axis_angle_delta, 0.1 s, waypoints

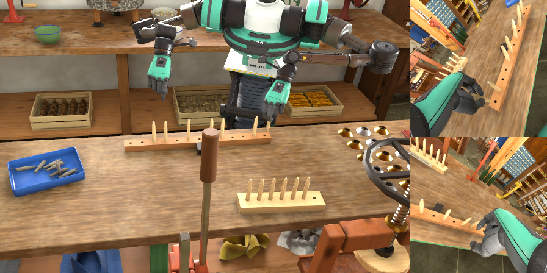R 490 -277 180, 0 0 -100, 99 14 0, 19, tips 15 23 125, 15 70 125, 6 44 74, -10 41 66, -21 39 59. L 411 102 119, -4 2 -100, -96 26 4, 4, tips 16 -39 124, 22 -57 123, 4 -58 121, -10 -40 66, -21 -39 60. Base. Camera 1671 128 913, -79 -16 -59, -24 97 6

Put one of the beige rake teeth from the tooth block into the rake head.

right position: 0.0 0.0 0.0; rotation: 0.83 -0.56 -0.03 0.1; gripper: 1.9; thumb: 0.0 0.0 0.0; index: 0.0 0.0 0.1; middle: 0.0 0.0 -0.1; ring: 0.0 0.1 0.0; little: 0.0 0.0 0.0
left position: -0.3 -0.1 -0.8; rotation: 0.06 0.78 0.62 0.8; gripper: 0.0; thumb: 0.0 -0.9 -0.4; index: -0.1 0.4 -0.1; middle: 0.1 0.4 -0.2; ring: 0.0 0.0 0.0; little: 0.0 0.1 -0.1
base: 0.0 0.0 0.0
